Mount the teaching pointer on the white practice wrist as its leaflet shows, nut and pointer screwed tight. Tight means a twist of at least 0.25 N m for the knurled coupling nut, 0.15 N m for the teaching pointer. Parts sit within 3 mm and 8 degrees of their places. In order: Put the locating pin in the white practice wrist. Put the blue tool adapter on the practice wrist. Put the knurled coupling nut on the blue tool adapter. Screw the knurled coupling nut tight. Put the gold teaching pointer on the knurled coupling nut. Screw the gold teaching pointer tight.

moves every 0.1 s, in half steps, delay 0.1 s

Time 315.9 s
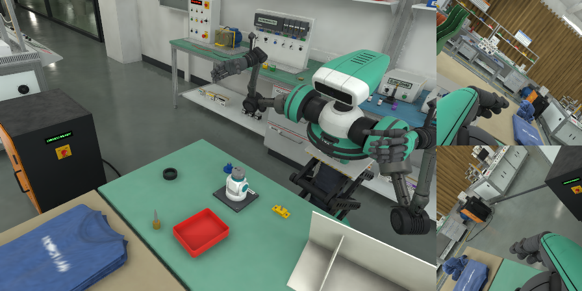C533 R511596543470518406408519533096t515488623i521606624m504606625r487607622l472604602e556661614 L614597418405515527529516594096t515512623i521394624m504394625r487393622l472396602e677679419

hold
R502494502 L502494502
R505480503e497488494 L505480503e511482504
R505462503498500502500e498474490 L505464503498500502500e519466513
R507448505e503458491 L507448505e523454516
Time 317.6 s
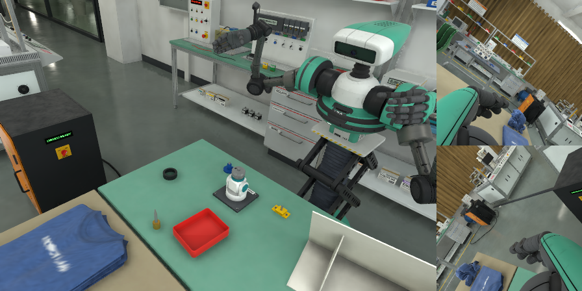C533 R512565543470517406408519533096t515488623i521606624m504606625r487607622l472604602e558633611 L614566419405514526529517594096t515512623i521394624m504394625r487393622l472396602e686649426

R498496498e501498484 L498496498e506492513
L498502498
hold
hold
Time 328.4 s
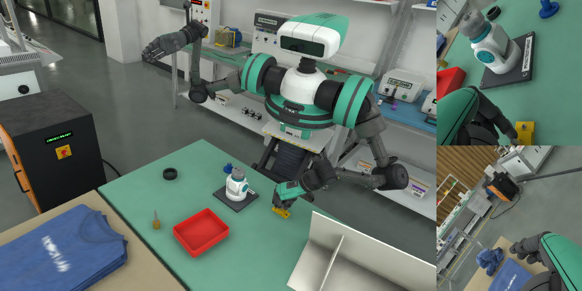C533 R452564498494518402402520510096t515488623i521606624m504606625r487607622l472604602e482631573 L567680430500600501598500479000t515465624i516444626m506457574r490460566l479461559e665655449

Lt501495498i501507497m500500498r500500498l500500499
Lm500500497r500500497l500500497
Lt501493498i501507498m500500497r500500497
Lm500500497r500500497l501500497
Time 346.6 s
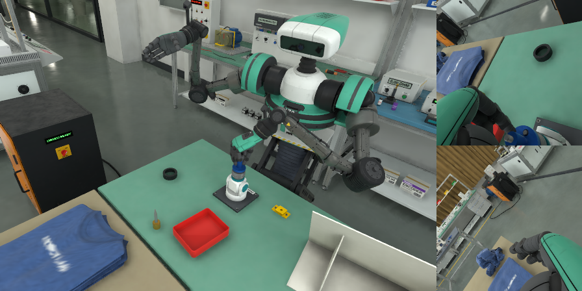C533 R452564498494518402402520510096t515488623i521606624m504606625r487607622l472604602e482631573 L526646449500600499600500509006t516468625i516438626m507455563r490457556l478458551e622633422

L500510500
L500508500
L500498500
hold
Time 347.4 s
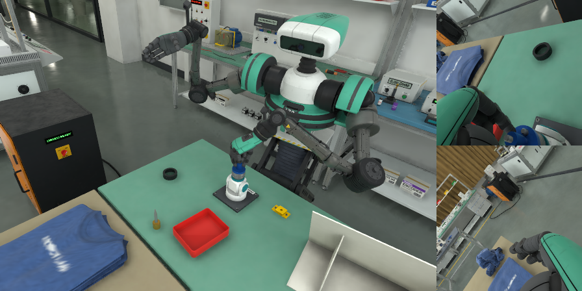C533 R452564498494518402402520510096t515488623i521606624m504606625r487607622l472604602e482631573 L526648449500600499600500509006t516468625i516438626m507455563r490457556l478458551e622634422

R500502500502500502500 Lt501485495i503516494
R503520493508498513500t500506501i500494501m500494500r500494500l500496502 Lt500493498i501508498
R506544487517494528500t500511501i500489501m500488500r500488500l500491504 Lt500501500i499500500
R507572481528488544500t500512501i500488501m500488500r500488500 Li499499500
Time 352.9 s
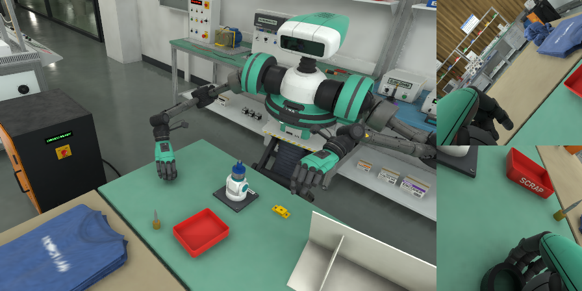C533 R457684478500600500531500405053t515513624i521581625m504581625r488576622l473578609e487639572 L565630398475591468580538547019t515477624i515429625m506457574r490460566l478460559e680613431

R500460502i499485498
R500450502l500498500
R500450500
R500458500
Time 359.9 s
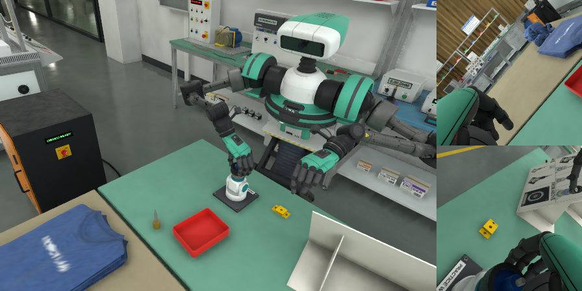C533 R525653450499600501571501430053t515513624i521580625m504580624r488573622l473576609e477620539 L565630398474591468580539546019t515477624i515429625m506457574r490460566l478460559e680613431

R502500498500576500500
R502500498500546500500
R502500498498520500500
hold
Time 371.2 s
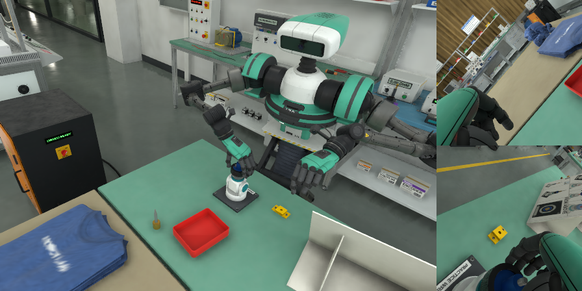C533 R525654450500600500587500451063t515506624i521584625m504584625r488585622l473585609e477619537 L565630398475591468580539546019t515477624i515429625m506457574r490460566l478460559e680613431

Rt500504500i500495500m500495500r500495500l500496500
Rt500504500i501500500m500495500r500495500l500496500
Rt500501500i500499500m500500501r500495500
Rt501514499i500493499m500497499
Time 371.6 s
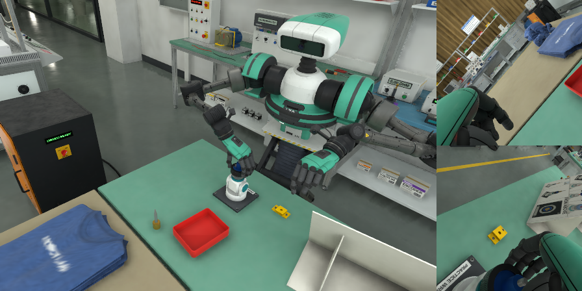C533 R525654450500600500587500451056t515510624i521581625m504580625r488578622l473578609e477619537 L565630398475591468580539546019t515477624i515429625m506457574r490460566l478460559e680613431

Rt502528495i499485498m500493498
Rt503536492i499480497m500490498
R500500500500502500500m500490498
R502500500500510500500t503536491i500477496m501487497r500497500l500497500
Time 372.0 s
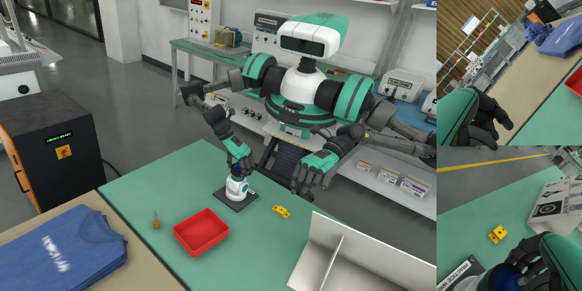C533 R525654450500600500587500451052t515513624i521580625m504580625r488575622l473577609e477619537 L565630398475591468580539546019t515477624i515429625m506457574r490460566l478460559e680613431

R502500500500518500500
R502500500500528500500
R502500498500536498500m500487497
R502500498500540500500
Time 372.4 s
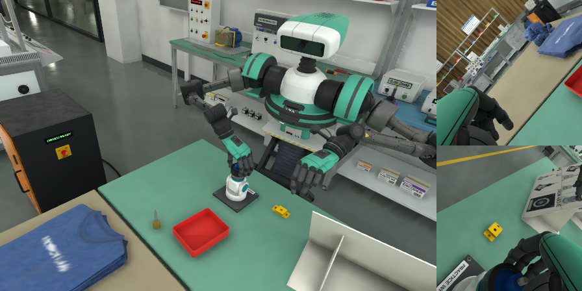C533 R525654450500600500581500441052t514513624i522579626m505580625r488573622l473574609e476619539 L565630398475591468580539546019t515477624i515429625m506457574r490460566l478460559e680613431

R502500498500540500500
R502500498500538500500
R502500498500538500500
R502500498500538500500
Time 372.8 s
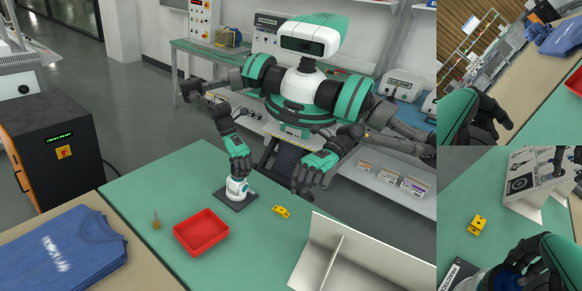C533 R525654450501600500558500419052t514512624i522579626m504579625r488572622l473574609e475618544 L565630398475591468580539546019t515477624i515429625m506457574r490460566l478460559e680613431

R500500498500540500500e497492507
R500500498500540500500
R502500498500540500500
R501500496500538500500
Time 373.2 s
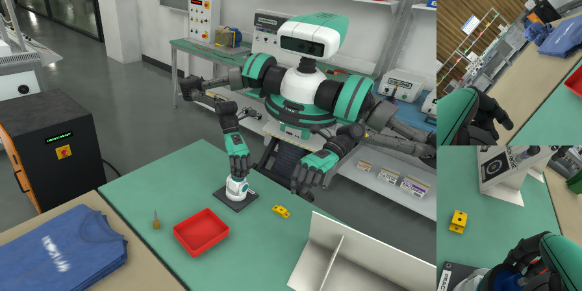C533 R525654450501600500537500407052t514512624i522579626m504579625r488572622l473574609e475617545 L565630398475591468580539546019t515477624i515429625m506457574r490460566l478460559e680613431

R499500496500538500500
R499500496500540502500t506537490i498479495
R499500496500540502500
R499500496502540502500
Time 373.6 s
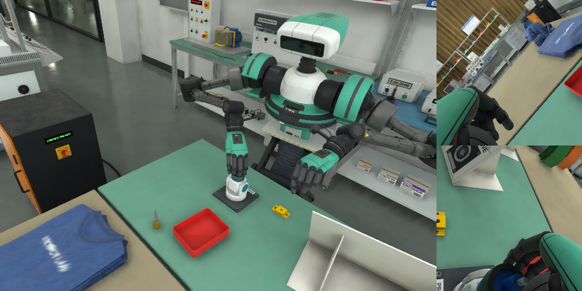C533 R525654450501600500510500400052t514512624i522579625m504579625r488572622l473574609e475618544 L565630398475591468580539546019t515477624i515429625m506457574r490460566l478460559e680613431

R500500498502538500500
R499500496500538500500
R499500496500540502500e505500473
R499500496500540502500
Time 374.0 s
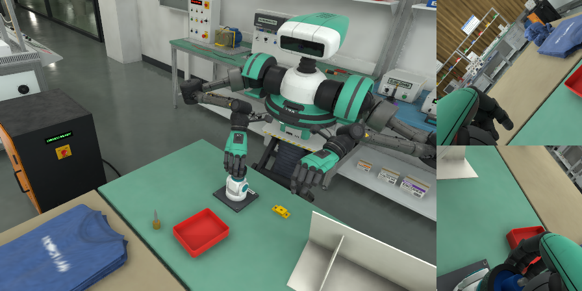C533 R525654450501600500483500402052t515512624i521578625m504578625r488572622l473574609e476619540 L565630398475591468580539546019t515477624i515429625m506457574r490460566l478460559e680613431

R497500496502540502500
R497500496502540500500i499481496
R497500496502540502500
R496500499500542502500t510538490
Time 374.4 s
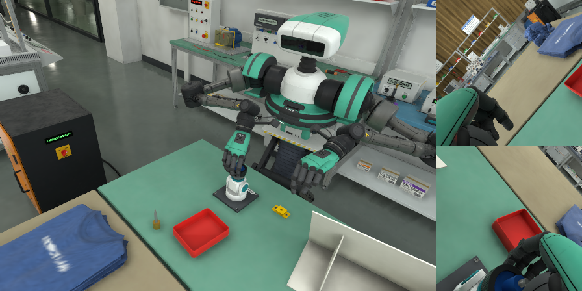C533 R525654449501600500457500410052t511512624i521578625m504579625r488572622l473574609e478620534 L565630398475591468580539546019t515477624i515429625m506457574r490460566l478460559e680613431

R496500499500540502500
R495500497502532500500t513538490
R500500500500498500500
Rt516538490
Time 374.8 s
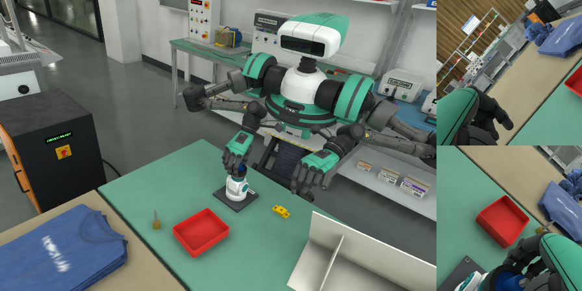C533 R525654449501600499436500423052t508512624i522577625m504579625r488573622l473574609e481622528 L565630398475591468580539546019t515477624i515429625m506457574r490460566l478460559e680613431

hold
R500500498
hold
Rt514538490i497480496
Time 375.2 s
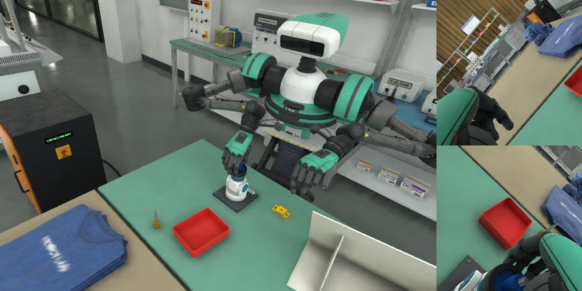C533 R525654450501600499441500419052t512512624i522578625m504579625r488573622l473574609e480622530 L565630398475591468580539546019t515477624i515429625m506457574r490460566l478460559e680613431

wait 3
Rt511527495i498486498m500491498
Rt503508500i499496500m500497500
Rt500499500i500501500m500501500r500501500l500501500
Rt500499500i500501500m500501500r500502500l500502500
Rt501499500i500502500m500502500r500503500l500503500
Rt501499500i500502500m500503500r500503500l500503500
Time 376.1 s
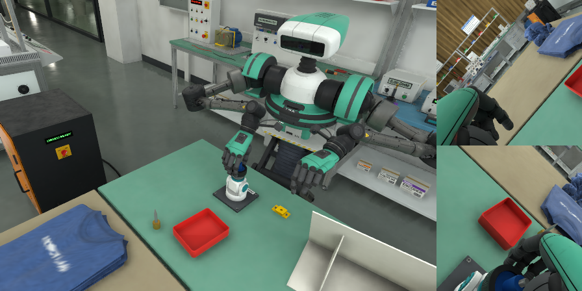C533 R525654449501600499441500420056t511509624i521580625m504581625r488574622l473576609e480622529 L565630398475591468580539546019t515477624i515429625m506457574r490460566l478460559e680613431

Rt502494500i500506500m500506500r500508500l500508500
Rt503492500i500509500m500509500r500514500l500512500
Rt502495500i500506500m500506500
Rt502500500m501502500
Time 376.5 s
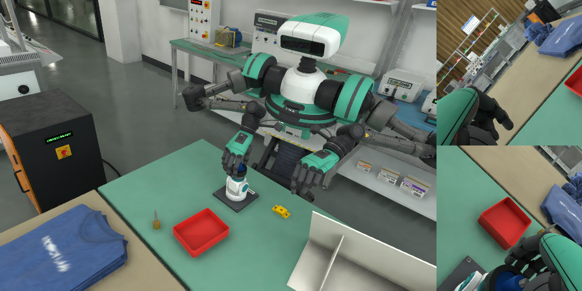C533 R525654449501600499440500420068t513504624i522586625m503587625r488583622l473585610e480622529 L565630398475591468580539546019t515477624i515429625m506457574r490460566l478460559e680613431

Rl500502499
hold
Rt500501500
hold
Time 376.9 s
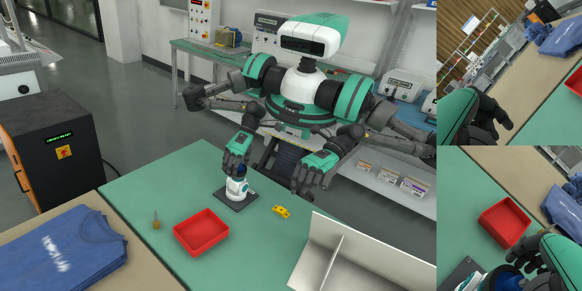C533 R525654449501600499440500420070t515504624i522589625m504589625r488589622l473588610e480622529 L565630398475591468580539546019t515477624i515429625m506457574r490460566l478460559e680613431

R500496500
R500486500
R500470500
R496450501494500501500
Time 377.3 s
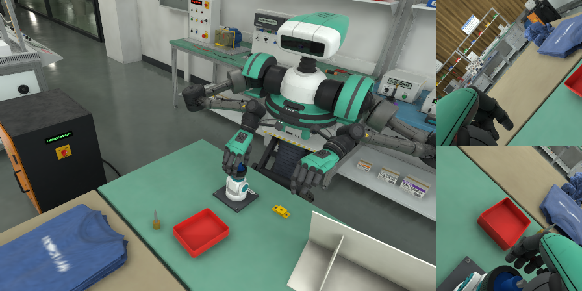C533 R525652449501600499440500420070t515504624i522589625m504589625r488589622l473587610e480621529 L565630398475591468580539546019t515477624i515429625m506457574r490460566l478460559e680613431

R487436496487498504500
R463434484468498512500e481474534
R438440470452498516500
R418460461450498519500
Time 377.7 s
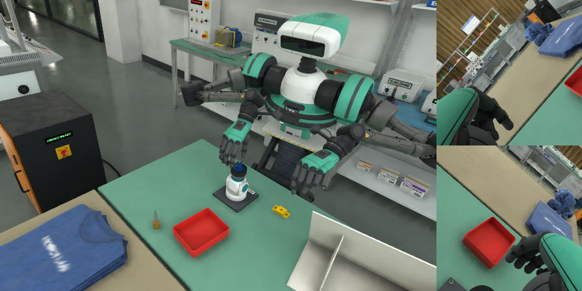C533 R520640446495598483441484421070t515504624i522589625m504589625r488589622l473587610e478617531 L565630398474591468580539546019t515477624i515429625m506457574r490460566l478460559e680613431

R407480453459498519500
R401500444474500517500e493502544
R398512441488500512500e498498521
R396522439495500509500e499500508
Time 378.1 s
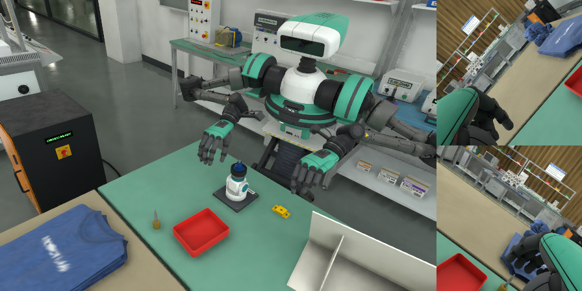C533 R500636435484590460446458427070t515504624i522589625m504589625r488589622l473587610e475617543 L565630398475591468580539546019t515477624i515429625m506457574r490460566l478460559e680613431

R396532441497500509500e500504500
R399538443495500509500
R401544444499498508500
R403550444514498500500
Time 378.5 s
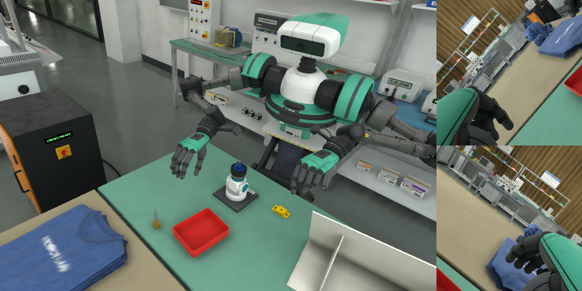C533 R476643422478589459450454427070t515504624i522589625m504589625r488589622l473587610e476618542 L565630398475591468580539546019t515477624i515429625m506457574r490460566l478460559e680613431

R407554443525498492500
R422554451528500487500
R441550462526500487500
R461542476521500490500
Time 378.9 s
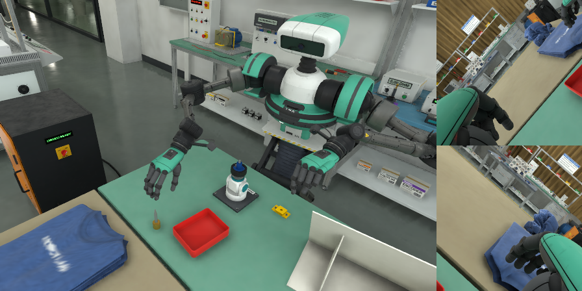C533 R461653414484595474448470420070t515504624i522589625m504589625r488589622l473587610e478617533 L565630398475591468580539546019t515477624i515429625m506457574r490460566l478460559e680613431

R479532485513498492500
R491518495507500495500
hold
R500500500
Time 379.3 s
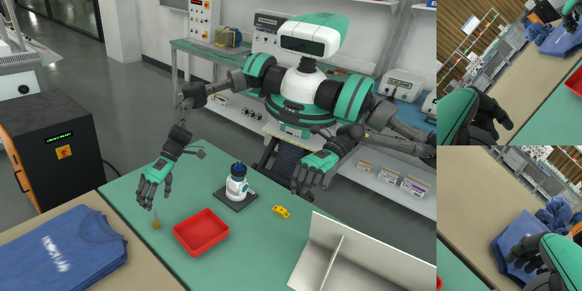C533 R457659411489598483447480418070t515504624i522589625m504589625r488589622l473587610e480617525 L565630398475591468580539546019t515477624i515429625m506457574r490460566l478460559e680613431

hold
R500504498502500500500t500505500i499496500m500497500r500497500l499500500
R495516493511498494500t500510500i499491500m500491500r500491500l499495500e508490476
R490534488520498488500t500513500i500488500m500488500r500488500l499492499
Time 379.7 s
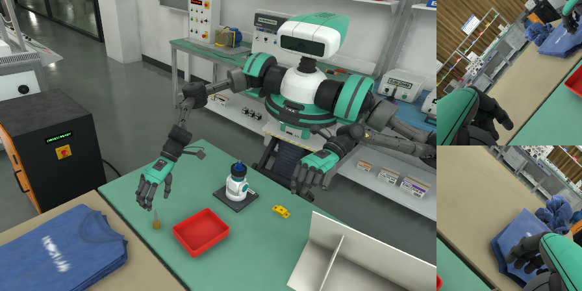C533 R457660411490598484447481418065t515507624i521586625m504587626r488588622l473586610e480617525 L565630398475591468580539546019t515477624i515429625m506457574r490460566l478460559e680613431

R489550486522498486500t500511500i500489500m500489500r500489500
R492564487518498489500t501509499i500496499m500498499r500495500l499497498
R495568493511498492500t500499500i500498500m500498500l499505499
R497568496506500497500t500499500i500499500r500498500l500499500
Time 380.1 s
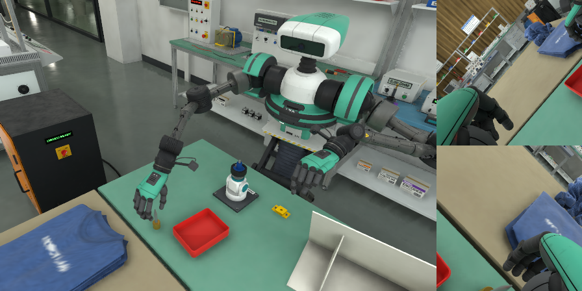C533 R455671409499600498447498415041t515520624i521575625m504577625r488576622l472578609e486616515 L565630398475591468580539546019t515477624i515429625m506457574r490460566l478460559e680613431

R498556500t500511498i500492499m500495499l500497500
R500540500t500502500i500499500m500498500l500497500
R500526500500500500500t500507500i500497500m500497500l500498500
R502516500t500495502i500503501m499501501
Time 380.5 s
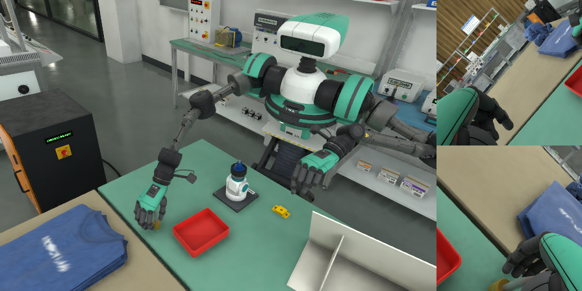C533 R455682409500600500447500415034t515524623i521571625m505574625r488574622l472577609e489621511 L565630398475591468580539546019t515477624i515429625m506457574r490460566l478460559e680613431

Rt500496501
Rm500501500
R498500500i500501500
hold
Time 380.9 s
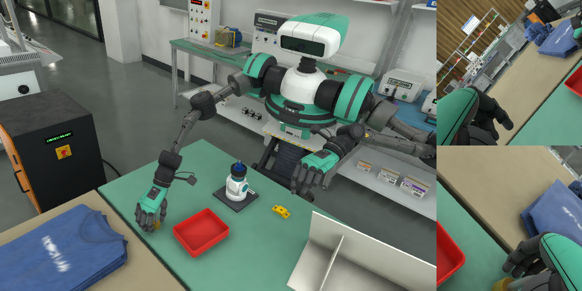C533 R455683409500600500447500415039t515520625i521573626m504574625r488574622l472576609e490622511 L565630398475591468580539546019t515477624i515429625m506457574r490460566l478460559e680613431

hold
Rt500504500i500496500m500496500r500496500l500497500
Rt500506500i500495500m500495500r500495500l500495500
Ri500495500m500495500r500495500l500495500
Rt500505500i500495500m500495500r500495500l500495500
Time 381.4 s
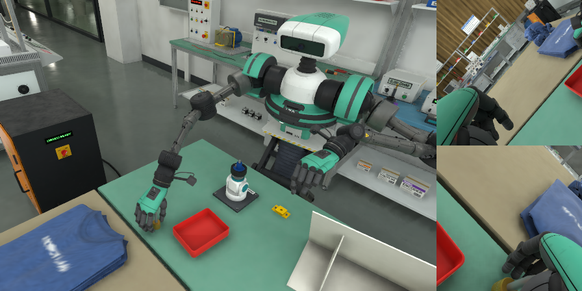C533 R455683409500600500447500415033t515523625i521570625m504571625r488571622l472573609e490622510 L565630398475591468580539546019t515477624i515429625m506457574r490460566l478460559e680613431

Rt500505500i500495500m500495500r500495500l500495500
Rt500500499i500495500m500495500r500495500l500495500
Rt500499500i500494500m500495500r500494500l500495500
Rt500498500i500494500m500495500r500494500l500495500
